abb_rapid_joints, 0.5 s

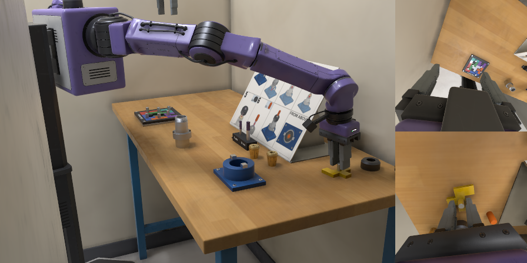R joints 92 66 47 38 -31 -71 -12, 473 -711 895, 13 -1 -99, 11 99 0, 24. L joints 158 6 8 75 22 -100 37, 541 239 1272, 0 0 -100, 0 -100 0, 94. Torso joints 818. Base. Camera -405 -1316 1333, 54 78 -32, 81 -58 -4
T_ROB_R: MoveAbsJ [92.1,66.4,46.6,38.0,-30.6,-70.8,-12.5], vmax, fine, tool0;
T_ROB_R: g_MoveTo 24.0;
T_ROB_L: MoveAbsJ [157.8,5.8,8.0,75.2,22.4,-100.2,37.2], vmax, fine, tool0;
T_ROB_L: g_MoveTo 94.0;
Set_torso [818.3];
Set_base [0.0,0.0,0.0];

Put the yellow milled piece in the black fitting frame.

T_ROB_R: MoveAbsJ [90.1,65.6,47.0,36.6,-29.2,-70.0,-13.7], vmax, fine, tool0;
T_ROB_L: MoveAbsJ [157.8,5.8,8.0,75.1,22.5,-100.3,37.3], vmax, fine, tool0;
